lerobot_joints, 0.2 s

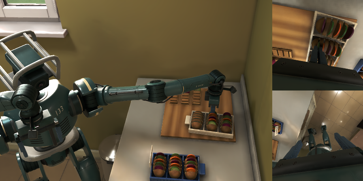R joints 152 18 -110 85 -33 99 -119, 348 -57 377, 0 0 -100, 0 -100 0, 110. L joints 107 43 102 44 64 83 -39, 298 753 79, -2 1 -100, 72 -70 -2, 4. Torso joints 341. Base. Camera 1137 -95 1136, -70 36 -62, 50 86 -7
{"right_j1.pos": 152.3, "right_j2.pos": 18.3, "right_j3.pos": -110.4, "right_j4.pos": 85.5, "right_j5.pos": -32.7, "right_j6.pos": 99.4, "right_j7.pos": -119.0, "right_grip.pos": 100, "left_j1.pos": 107.0, "left_j2.pos": 43.1, "left_j3.pos": 101.7, "left_j4.pos": 44.3, "left_j5.pos": 63.5, "left_j6.pos": 82.7, "left_j7.pos": -38.6, "left_grip.pos": 4, "t1.pos": 341.3, "forward.pos": 0.0, "left.pos": 0.0, "turn_left.pos": 0.0}

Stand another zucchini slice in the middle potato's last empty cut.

{"right_j1.pos": 152.3, "right_j2.pos": 18.3, "right_j3.pos": -110.4, "right_j4.pos": 85.5, "right_j5.pos": -32.7, "right_j6.pos": 99.4, "right_j7.pos": -119.0, "right_grip.pos": 100, "left_j1.pos": 107.0, "left_j2.pos": 43.1, "left_j3.pos": 101.7, "left_j4.pos": 44.3, "left_j5.pos": 63.5, "left_j6.pos": 82.7, "left_j7.pos": -38.6, "left_grip.pos": 13, "t1.pos": 341.3, "forward.pos": -0.2, "left.pos": -0.1, "turn_left.pos": 0.0}
